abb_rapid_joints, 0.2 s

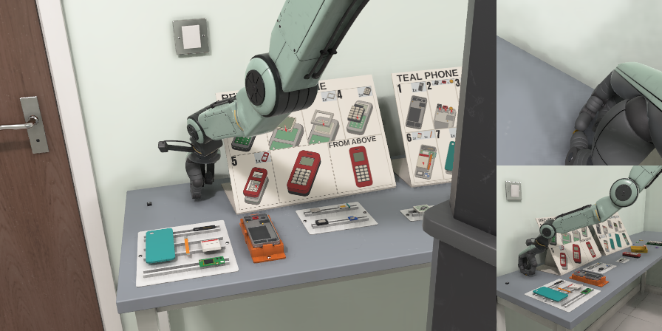R joints 2 34 38 -16 -36 36, 778 -32 801, 5 10 -99, 90 -44 0, 0, tips 22 43 130, 25 66 132, 8 52 90, -13 49 79. Torso joints 772. Base. Camera -328 462 1350, 80 -48 -37, -53 -84 -6
MoveAbsJ [1.9,33.7,37.9,-15.8,-36.3,36.1], vmax, fine, tool0;
g_MoveTo 0.0;
Set_thumb [21.7,43.3,129.7];
Set_index [24.7,65.7,131.8];
Set_middle [8.2,52.1,89.6];
Set_ring [-13.2,48.9,79.3];
Set_torso [771.6];
Set_base [0.0,0.0,0.0];

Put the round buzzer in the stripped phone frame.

MoveAbsJ [1.9,32.7,41.3,-15.0,-38.5,35.1], vmax, fine, tool0;
Set_thumb [22.8,47.0,127.1];
Set_index [25.8,62.4,129.3];
Set_middle [8.2,51.6,86.2];
Set_ring [-13.2,48.8,75.4];
